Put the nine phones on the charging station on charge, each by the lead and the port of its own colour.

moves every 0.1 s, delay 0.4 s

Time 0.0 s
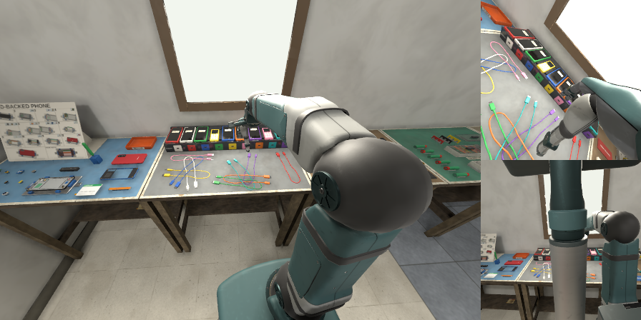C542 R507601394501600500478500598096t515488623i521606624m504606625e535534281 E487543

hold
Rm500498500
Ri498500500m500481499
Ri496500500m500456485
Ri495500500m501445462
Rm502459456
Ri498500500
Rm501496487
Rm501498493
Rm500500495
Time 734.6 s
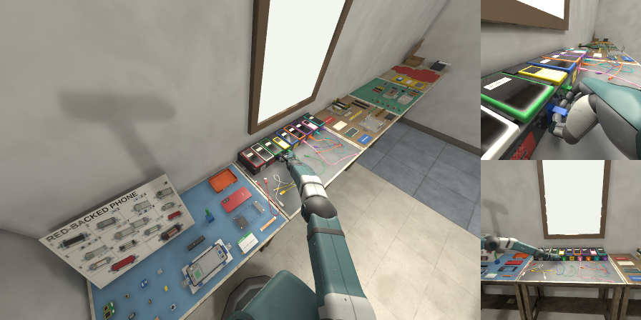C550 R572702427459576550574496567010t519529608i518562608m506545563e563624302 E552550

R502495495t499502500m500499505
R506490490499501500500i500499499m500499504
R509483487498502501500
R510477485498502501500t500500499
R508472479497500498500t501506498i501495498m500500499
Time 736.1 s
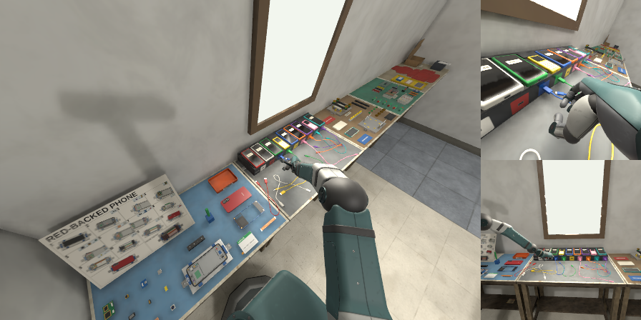C550 R571694401467590528561498579010t518530606i518565607m506544574e564589298 E552550

R501500500
B505500501
B518500501
B534500501
B547500501
B553500501
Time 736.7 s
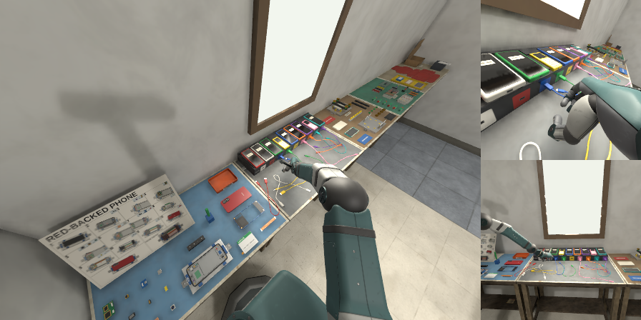C550 R572694401468591527561498579012t518528606i517566607m506544574e564589298 E552550

B553500501
B545500500
B531500500
B514500500
hold
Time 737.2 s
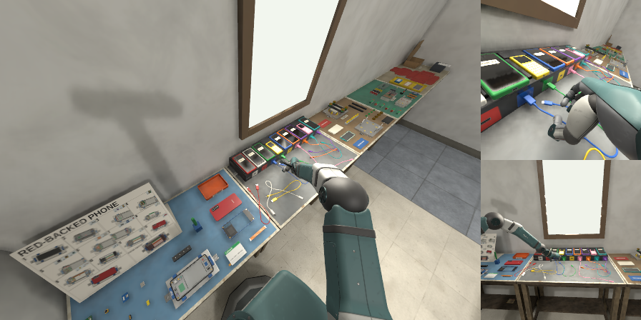C550 R571695401467591527561498579012t518528606i517566607m506544574e564589298 E552550

hold
hold
hold
hold
hold
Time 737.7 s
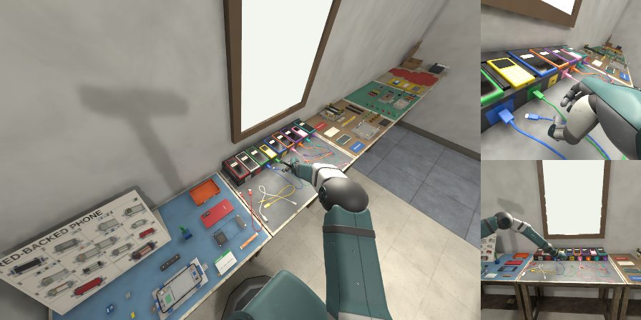C550 R572694401467591527561498579012t518528606i517566607m506544574e564589298 E552550

hold
hold
R495503502503504504500t500503499i500498499
R490507505507508508500t501509497i502492497m500500498
R488510507509509511500t500505499i501496499m500500499
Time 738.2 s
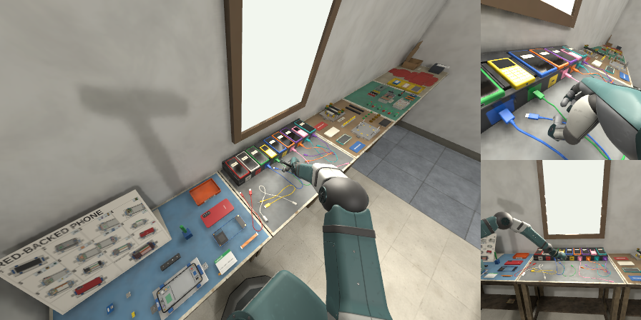C550 R571695401467591527561498579012t518528606i517566607m506544574e564589298 E552550

R488511507509508510500t501511496i502490496m500500498
R490512506508506509500t500496502i499503502m500500502
R492514505507505507500
R495514503t499493503
R498514502
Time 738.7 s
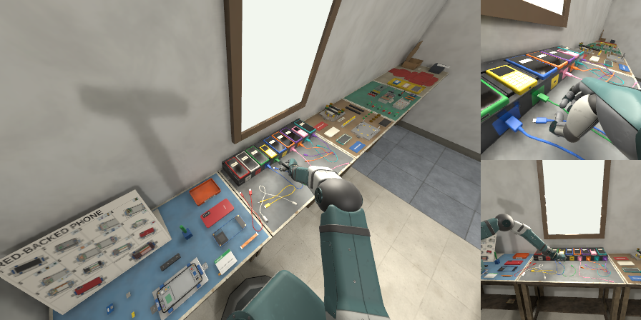C550 R567698404460582541570499572001t518535604i519559605m506544573e562594299 E552550

R499513501
R500512501
R500511500500500500500
R500509499
Ri499501501
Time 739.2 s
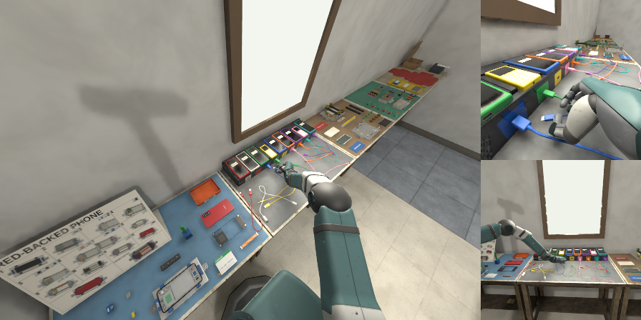C550 R564705407457577547573499569008t518531607i518563607m506544575e561601301 E552550

hold
hold
Rt500505500i500495501
Ri501495500
Ri501495500
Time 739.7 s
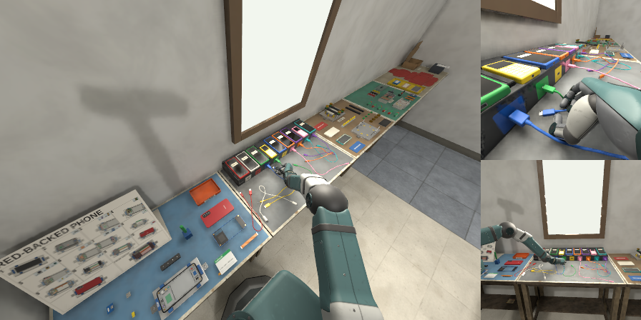C550 R564707407457577548573498569008t518531607i518563608m506544575e561604302 E552550

Ri501494500
hold
R499503500t499498500i500494500
R499505500t499497500i500494499
R499508500t500497500i501494499
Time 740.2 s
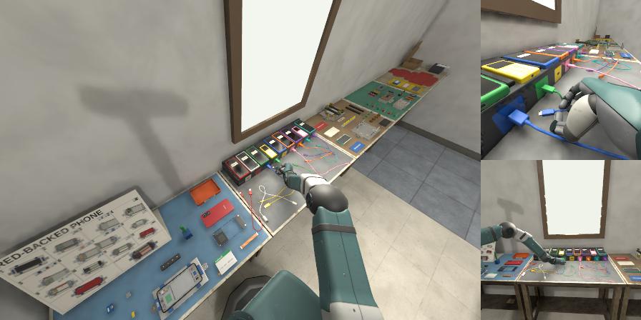C550 R564707407457577548573498569001t518535607i519558608m506544575e561604302 E552550

R499509499i501495498
R499510499t499499500i500498499
R499511499t500505498i501495497m500500499
R499511499t500511496i502491494m500500497
R498512499t501515493i503488491
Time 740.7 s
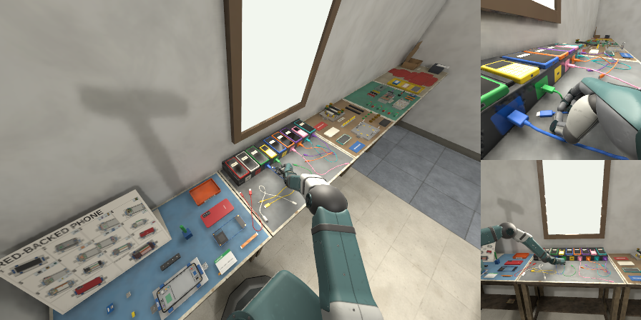C550 R565708407457576548573498569000t519534605i520550607m506543574e561605302 E552550

R498512499t500515493i503487491m500500497
Rm500500497
Rt500515493m500500497
Rm500500497
Rm500500497
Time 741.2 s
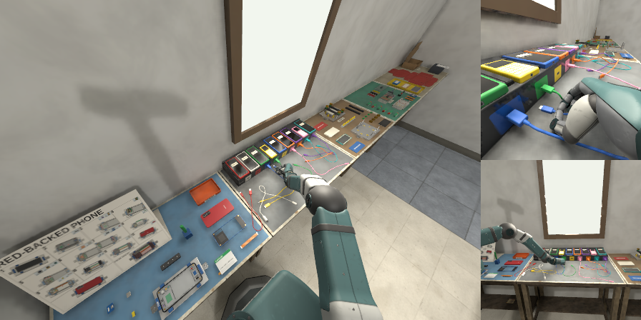C550 R565708408457576548573497569000t520536605i520549606m506544572e562606303 E552550

Rm500500497
R500502500499500500500m500500497
R499503498498500501500m500500497
R499501497498501502500t500516492i503487490m500500497
R500497496i503486490m500500497
R503490496499501501500i503486489m500500497
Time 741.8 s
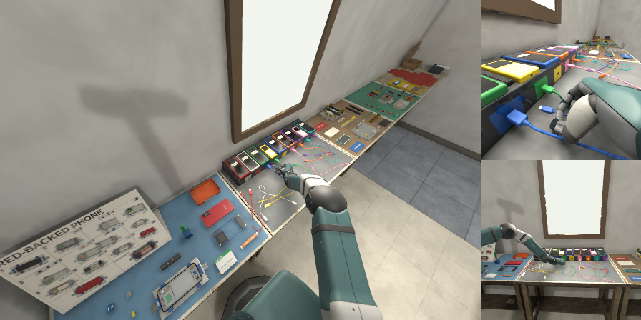C550 R565708407457577548572497569000t520536605i520549607m506545568e562605302 E552550

R508482496499502500500t500514492i503486490
R509482495t499510495i502490493m500500498
R505490497500501500500t499508496i501492494
Ri502492494
hold
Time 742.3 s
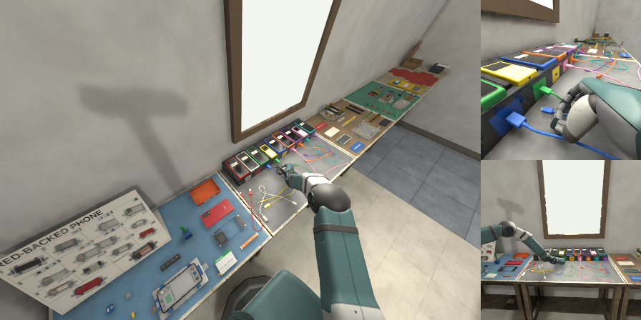C550 R566704405457577547574500568000t519537606i520549608m506545563e562600301 E552550

hold
hold
hold
hold
hold
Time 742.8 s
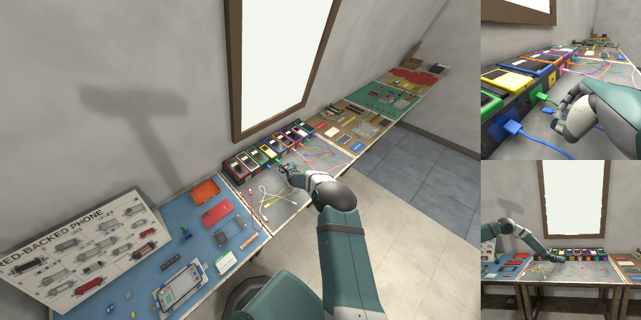C550 R568701405457577548574500567000t519537606i519549608m506545562e563597300 E552550

R511495500499500498500
R523492501497500496500
R529492504496500495500
R529498508495499495500
R524506512494497494500
R519512514494496494500
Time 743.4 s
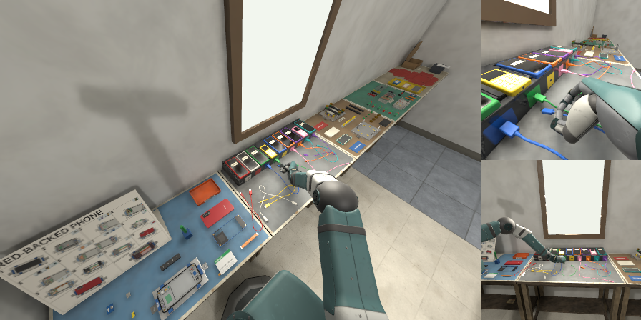C550 R574700405460580545574499567000t519537606i519549608m506545562e565596300 E552550

R510513511496497496500
R504510507498498498500
R500508504
R499508502
R499505501
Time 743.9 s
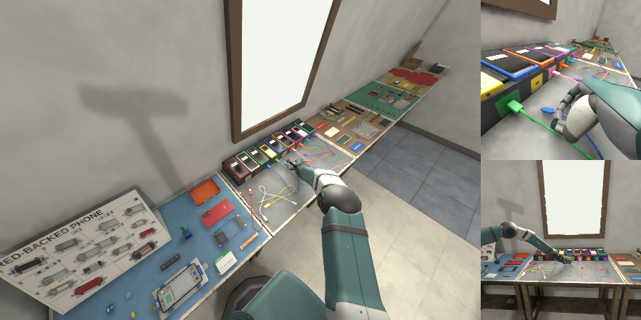C550 R583704410465586536571499570000t519537606i519549608m506545562e569605301 E552550

hold
hold
R500500500
Rt499505497i501497496m500500502
Rt499499499i500506499m500499507
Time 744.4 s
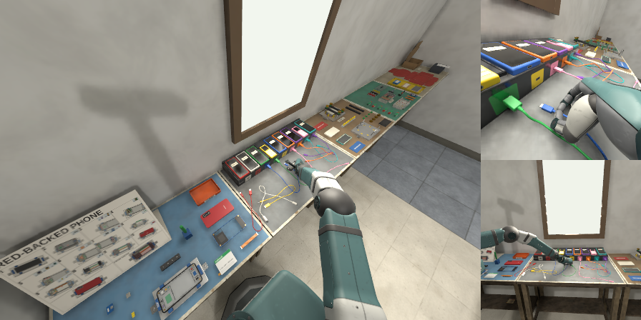C550 R583706411465587536570499571000t519537606i519549608m506545562e569609301 E552550

Rt498494501i498513500m500499507
Rt498492501i498513500m500499509
Rt499494501
Rt500498500i500503500m500499504
Rm500500502
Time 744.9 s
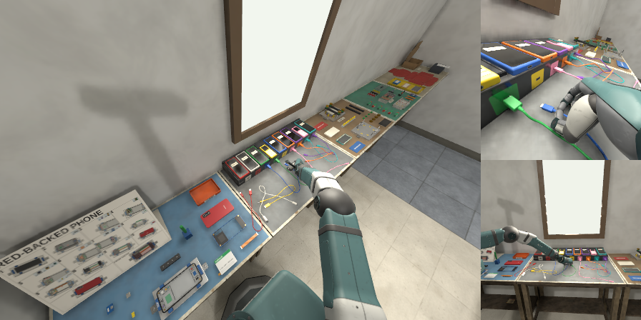C550 R583706411465587536571499571000t518536606i519555607m506544568e569609301 E552550

R500499500
R500493500
R501487499t500497500i499502500
R507482496498499498500
R514480493496497496500
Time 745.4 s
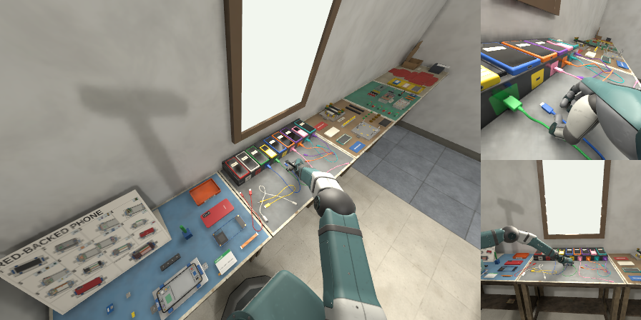C550 R583706411465587536571499571008t518531607i518564608m506543574e569609301 E552550

R522479491494496493500i500501500
R526479490493495493500
R518486493495496495500
hold
R501500499
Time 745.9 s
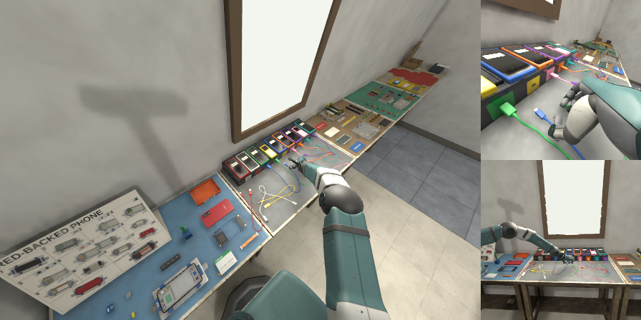C550 R590697408470591529567498574012t518528607i517566608m506544574e571601299 E552550

hold
R501501502
R504509513499499500500
R506517524498499499500
R506521523499499499500
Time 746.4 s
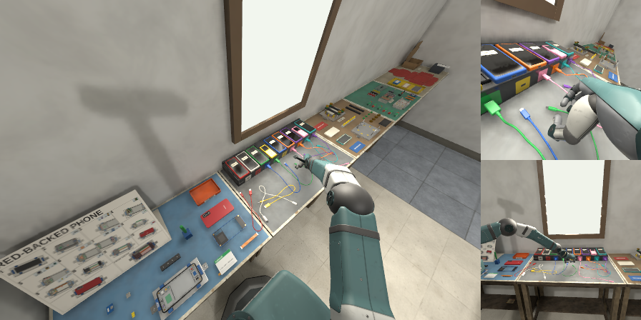C550 R593694406472593525565499576012t518528607i517566608m506544574e573598298 E552550

R504520515500499499500
R502518507
R501517502
R501514500
R501509500
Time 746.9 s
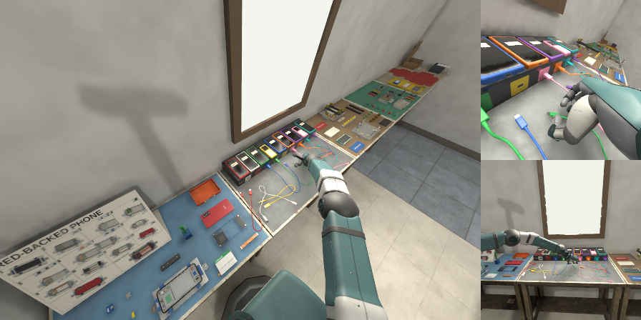C550 R595702415473593523564500577012t518528607i517566608m506544574e573618300 E552550

hold
R500502500
hold
hold
Rt500505500i501495500
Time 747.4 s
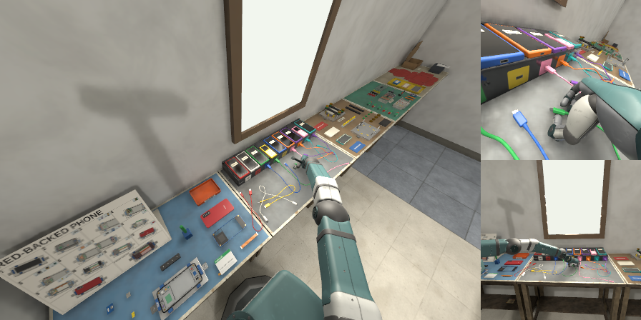C550 R595708416473593523564499577012t518528606i517566608m506544574e573626300 E552550

hold
Ri500495500
Ri500495500
Ri500495500
R500503500t500498500i501495500
R500506500t499500499i500499499
R500509499t500503498i501498498m500500498
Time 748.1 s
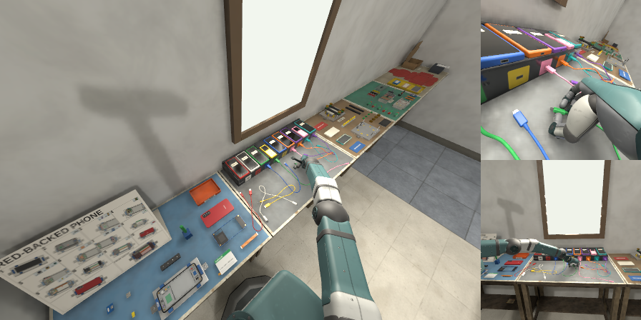C550 R595708416473593523564499577005t518532606i518559608m506544574e573626300 E552550

R500510499t500505498i501497498m500500497
R500512499m500500497
R499512499t499504500i500496499m500500497
R499513499i500495499m500500497
hold
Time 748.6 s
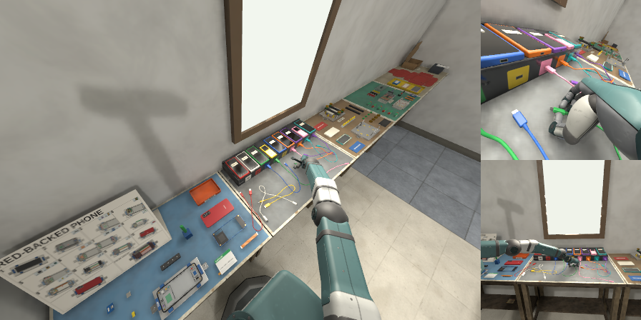C550 R596708416473593524564499577003t519533605i519558606m506544573e573629300 E552550

R499514499m500500497
hold
Rt499503499m500500497
hold
Rm500500497
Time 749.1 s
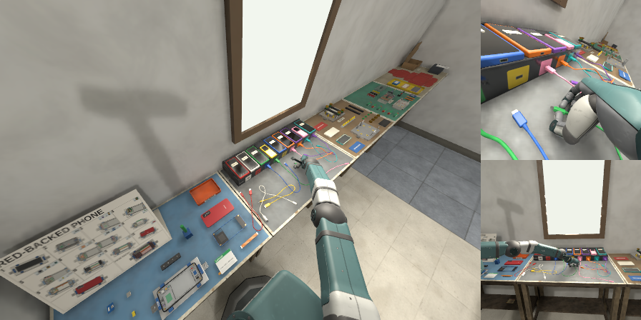C550 R596708417473593524564498577002t519534605i519558606m507544568e573630301 E552550

hold
R500515498t500508497i502491496m500501499
Rt500514494i503486493
Rt500516492i503484491m500501500
Rt499513494i502486493
R499514498t499510496i502489496
Ri501490496m500500501
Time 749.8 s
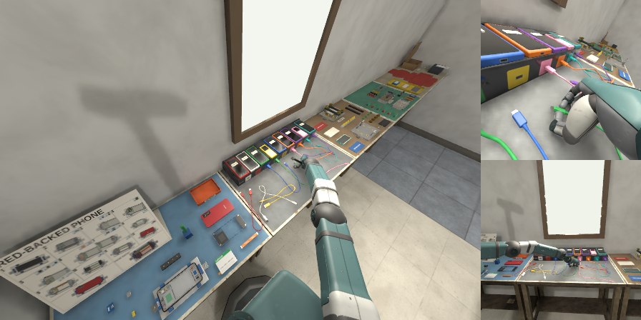C550 R596708417473593525564498577002t520534604i519557606m507544564e573630301 E552550

hold
Rt499508497i501491497
R501502499t499505498i501493498m500499501
R501502495499501501500t499502500i501496500m500499502
R501500491499502502500t499501500i501497500m500499503
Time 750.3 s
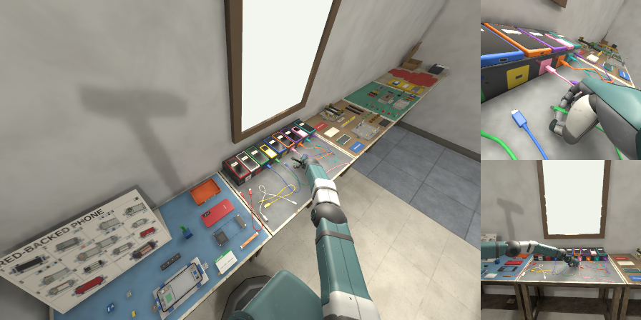C550 R596708417473593525564498577002t519535604i519557606m507545565e573630301 E552550

R502495487499502502500m500500503
R503484487500502501500m500500503
R503470485501503501500t499503498i500495498
R503460481502504502500t499504498i500494497
R503456479501504502500t500505498m500500499
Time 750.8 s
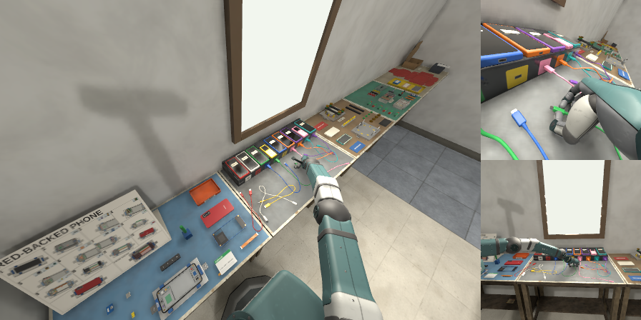C550 R596708414472593524565500576002t519534606i519558607m507544567e574620300 E552550

R502457479501503502500i501493496m500500498
R501458479501503502500t500506498
R498459476501503502500i501492496
R494460473501503502500t501507497i502491495
R489465471502503502500t500507497
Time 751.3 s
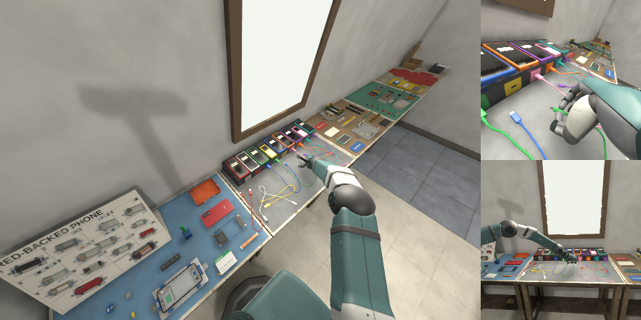C550 R597690405471592528570500572001t518534606i518557608m507544569e574592296 E552550

R483471468502502503500t500508496i502490494
R477481467502501503500
R472492468503500503500t500509496i502489493
R470503472503500503500
R468511475503499503500
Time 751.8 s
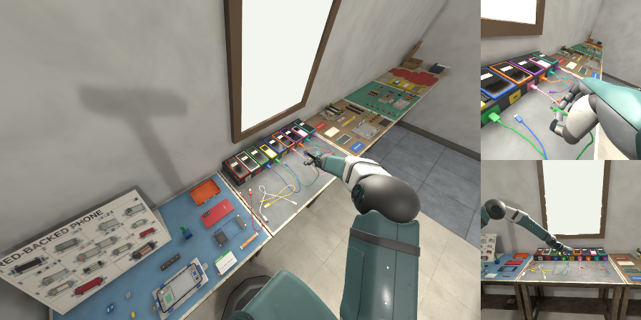C550 R594670391470589533573500568000t519535606i519557609m507544568e571568285 E552550

R467516478502498503500t501510496i503488492m500501499
R467518482502498503500t501509496m500501498
R468520486502498503500t500507497i502490493m500500497
R469522489502497503500m500500497
R470523491502497502500
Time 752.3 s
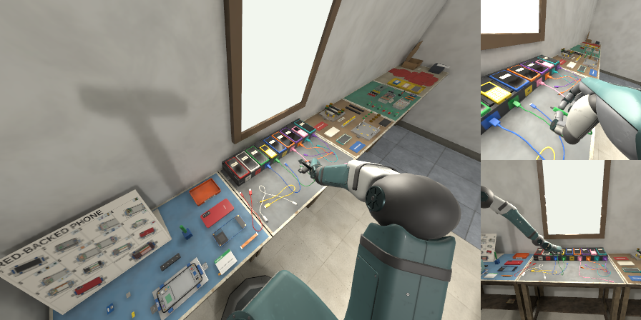C550 R578670375465585538573499568000t519535605i518557609m507544567e565559279 E552550

R469523491502497502500m500501498
R476517493502498502500
R487509496
hold
hold
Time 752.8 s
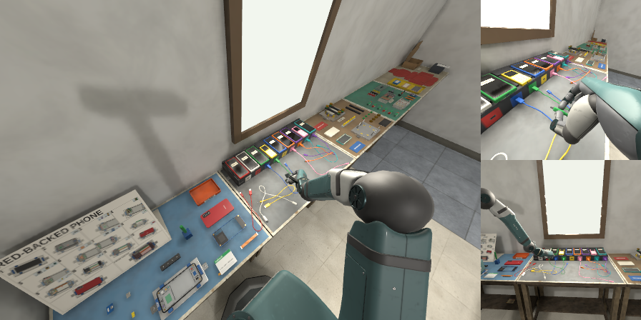C550 R564680370460583540570500571000t519535605i518557609m507544564e560563284 E552550

R499500500500500500500
hold
R499502501
R497512506502501502500
R494521511504502503500t500506498i502489492
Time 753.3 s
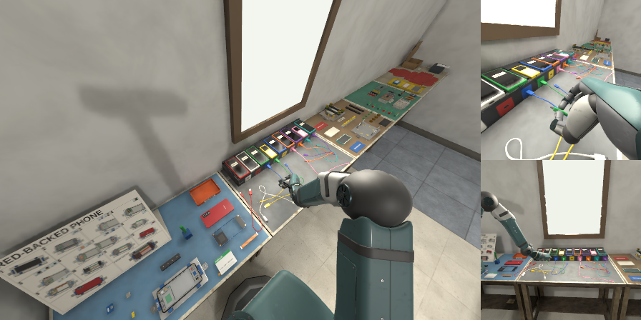C550 R559684369458581540569500572001t519535605i518557609m507545563e559564285 E552550

R493526515505502504500
R492525516506502504500
R492523517506502504500
R492521519505501504500t500509497i503487491
R492519522504501504500t500507498i502489492
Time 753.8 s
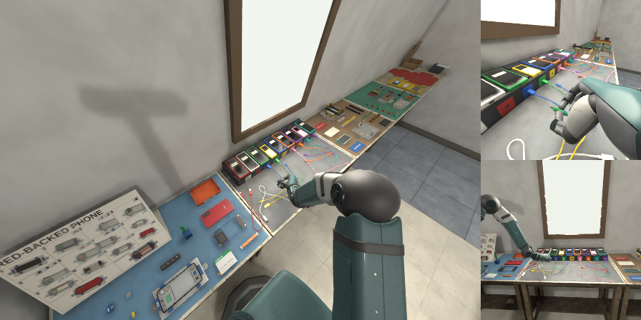C550 R557690372456578544570499571001t519535605i518557609m507545563e558572290 E552550

R492516523504501504500
R492514523504501504500t501509497i503487491
R493513520504501503500t501511495i504486489
R494510515503500502500t501509496i503487491
R495507510t501511495i504486489
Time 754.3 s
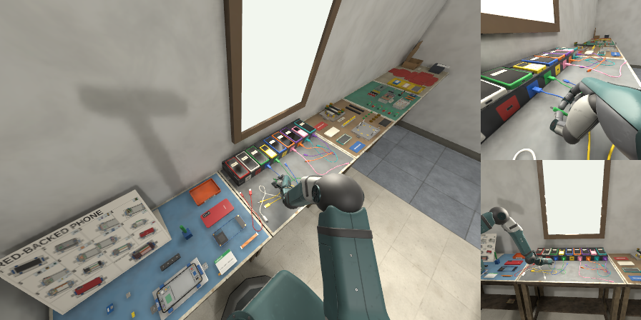C550 R552701384451570552572499569001t519535606i518557609m507545563e556587298 E552550

R496505508t500509496i502490494
R497505506500499500500
R497504504t500510495i503489493
R498504502t500512494i503487492
Rt501514493i501485491
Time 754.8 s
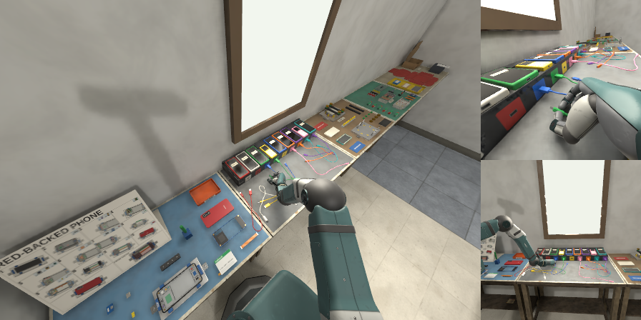C550 R549706391449567555572498569001t519535606i518557608m507545563e555596301 E552550

Rt502515492i498484489
Rt501510496i501489494m500500499
Rt501508497i501491495
Rt501503498i500496496m500499502
Rt501496500i499505498m500498507
